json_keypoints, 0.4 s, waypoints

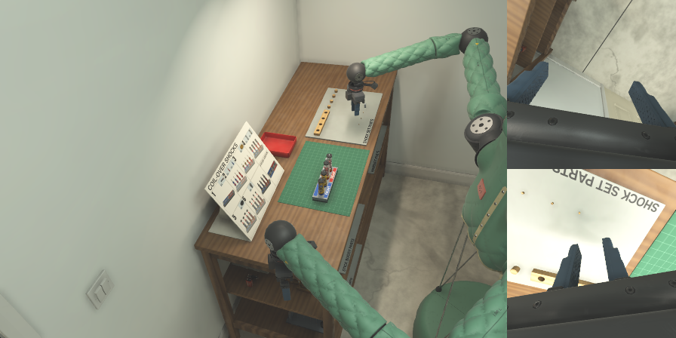R 473 -738 108, 0 0 -100, -21 98 0, 30. L 821 257 231, 0 0 -100, 0 100 0, 110. Base. Camera 755 1018 1395, 10 -73 -67, -99 -3 -12
{"right": {"points": [473.6, -737.9, 227.8, 478.6, -762.0, 107.7, 468.0, -713.1, 107.9]}, "left": {"points": [821.2, 256.8, 350.6, 821.0, 322.1, 230.8, 821.1, 192.1, 230.5]}, "base": [0.0, 0.0, 0.000]}

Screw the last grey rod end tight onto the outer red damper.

{"right": {"points": [439.1, -809.9, 216.8, 454.6, -830.2, 96.9, 423.8, -790.7, 96.7]}, "left": {"points": [821.3, 256.8, 350.5, 821.3, 322.0, 230.6, 821.3, 192.0, 230.4]}}
